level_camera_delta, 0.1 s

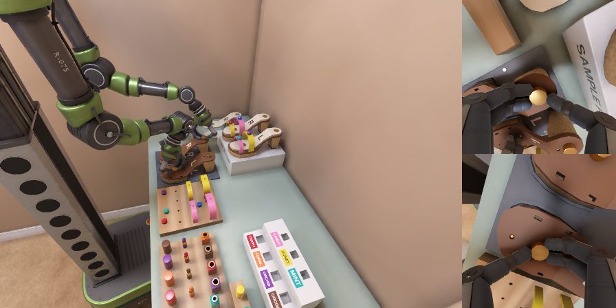R -219 701 702, 0 100 1, 65 -1 76, 18, tips 0 -18 129, 12 16 131, -12 17 131. L -104 645 874, -1 100 0, 97 1 -26, 19, tips 0 19 129, 12 -17 131, -12 -17 131. Base. Camera 1539, 3 64 77, 100 -5 0

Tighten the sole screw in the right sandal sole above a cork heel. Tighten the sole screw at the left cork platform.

R500501500499486499484t500509495i500495497m500495497 L501502500500487499484t500494497i500504498m500503498 B500500500
